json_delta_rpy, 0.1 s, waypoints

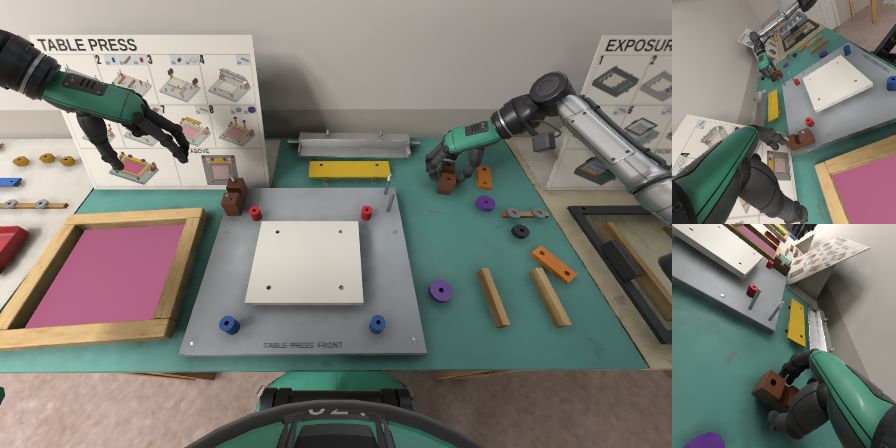R 573 -263 28, 0 0 -100, 24 97 0, 46, tips 15 16 124, 24 77 125, 6 77 125, -9 40 66, -21 39 59. L 481 323 156, 0 1 -100, -26 96 1, 89, tips 15 5 124, 24 -99 125, 6 -99 125, -10 -40 66, -21 -39 59. Base. Head 0 46. Camera 144 0 440, 57 0 -82, 0 -100 0

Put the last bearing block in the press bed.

{"right": {"position": {"x": -0.3, "y": 0.0, "z": 0.4}, "grip": 0.45, "thumb": {"thumb_x": 0.0, "thumb_y": 3.0, "thumb_z": 0.0}, "index": {"index_x": 0.0, "index_y": -2.0, "index_z": 0.0}, "middle": {"middle_x": 0.0, "middle_y": -2.0, "middle_z": 0.0}, "ring": {"ring_x": -0.1, "ring_y": 0.1, "ring_z": -1.0}, "little": {"little_x": 0.5, "little_y": -0.1, "little_z": -0.9}}, "left": {"position": {"x": 0.7, "y": -0.2, "z": -0.3}, "rotation": {"roll": 0.1, "pitch": 0.0, "yaw": 0.3}, "grip": 0.92, "thumb": {"thumb_x": 0.1, "thumb_y": 0.0, "thumb_z": 0.0}, "middle": {"middle_x": 0.0, "middle_y": -0.1, "middle_z": 0.0}, "ring": {"ring_x": 0.0, "ring_y": 0.0, "ring_z": 0.1}, "little": {"little_x": 0.2, "little_y": 0.0, "little_z": 0.1}}, "base": {"forward": 0.3, "left": 0.2, "turn_left": 0.0}, "head": {"pan": 0.0, "tilt": -0.7}}
